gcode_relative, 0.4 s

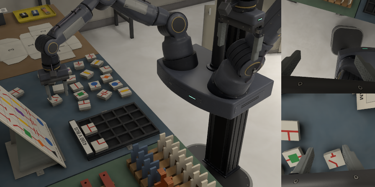R 625 -262 74, 0 1 -100, 97 -25 0, 57. L 282 321 395, 0 0 -100, 0 -100 0, 110. Base. Camera 1010 849 850, -48 -66 -57, -80 60 -4

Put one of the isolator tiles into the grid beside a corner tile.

T1 G91 G1 X0.1 Y-49.1 Z-14.3 A-0.3 B0.1 C13.6 S56.9
T2 G91 G1 X0.0 Y-0.4 Z0.1
